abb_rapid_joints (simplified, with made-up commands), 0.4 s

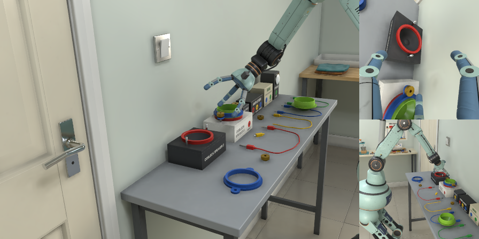R joints -10 22 115 87 40 -73, 481 258 173, 28 72 -63, 92 -2 39, 142, tips 0 -80 147, 69 40 147, -69 40 146. Torso joints 250. Base. Camera -485 1140 566, 77 -55 -33, -60 -80 -5
MoveAbsJ [-10.2,21.5,115.3,87.1,40.0,-73.5], v10, fine, tool0;
g_MoveTo 142.1;
Set_thumb [0.0,-80.2,147.0];
Set_index [68.7,39.6,146.8];
Set_middle [-69.3,40.1,146.4];
Set_torso [249.9];
Set_base [0.0,0.0,0.0];

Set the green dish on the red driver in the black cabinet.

MoveAbsJ [2.1,19.3,118.8,84.9,44.2,-75.5], v300, fine, tool0;
Set_thumb [0.0,-80.0,147.0];
Set_index [68.8,39.8,146.7];
Set_middle [-69.4,40.4,146.4];
Set_base [0.0,-0.1,0.0];
